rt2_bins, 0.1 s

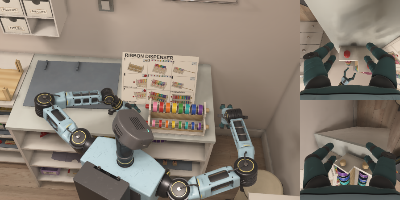R 643 -241 111, 53 25 -81, -73 -34 -59, 74, tips 19 -46 131, 19 45 132, -19 46 131, -19 -45 131. L 430 179 61, 26 -56 -79, 91 42 0, 75, tips 19 46 131, 19 -45 131, -19 -46 131, -19 46 131. Base. Camera -501 -384 1544, 57 29 -77, 48 -88 2

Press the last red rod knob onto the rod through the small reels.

0 131 125 133 128 128 128 85 128 128 128 128 128 128 128 128 128 128 128 128 130 137 141 128 128 128 83 128 128 128 128 128 128 128 128 128 128 128 128 128 128 128
